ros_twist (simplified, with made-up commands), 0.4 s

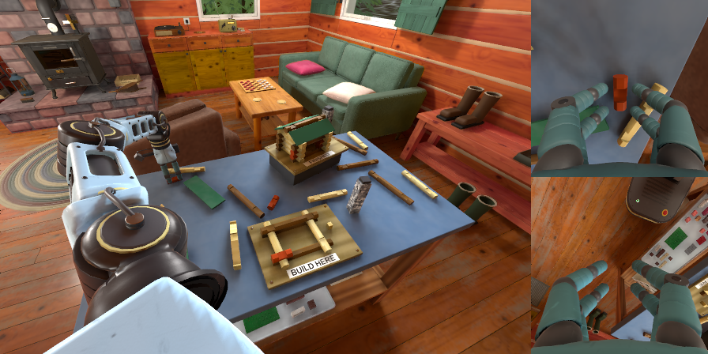R 397 -174 190, 1 -1 -100, -34 94 -1, 32, tips 19 -24 131, 19 24 131, -19 24 131, -19 -24 131. L 225 758 35, 0 0 -100, 19 98 0, 31, tips 19 24 131, 19 -23 131, -19 -23 131, -19 24 131. Base. Head 50 42. Camera 106 66 571, 48 57 -67, 77 -64 0

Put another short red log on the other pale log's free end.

right_twist: {linear: {x: 0.000, y: 0.000, z: 0.000}, angular: {x: 0.00, y: 0.00, z: 0.00}}
right_gripper: {position: 0.032}
right_thumb: {thumb_x: 0.000, thumb_y: 0.000, thumb_z: 0.000}
right_index: {index_x: 0.000, index_y: 0.000, index_z: 0.000}
right_middle: {middle_x: 0.000, middle_y: 0.000, middle_z: 0.000}
right_ring: {ring_x: 0.000, ring_y: 0.000, ring_z: 0.000}
left_twist: {linear: {x: 0.001, y: 0.001, z: -0.029}, angular: {x: 0.00, y: 0.00, z: 0.00}}
left_gripper: {position: 0.031}
left_thumb: {thumb_x: 0.000, thumb_y: 0.000, thumb_z: 0.000}
left_index: {index_x: 0.000, index_y: 0.000, index_z: 0.000}
left_middle: {middle_x: 0.000, middle_y: 0.000, middle_z: 0.000}
left_ring: {ring_x: 0.000, ring_y: 0.000, ring_z: 0.000}
cmd_vel: {linear: {x: 0.000, y: 0.000}, angular: {z: 0.000}}
head: {pan: 0.00, tilt: 0.00}
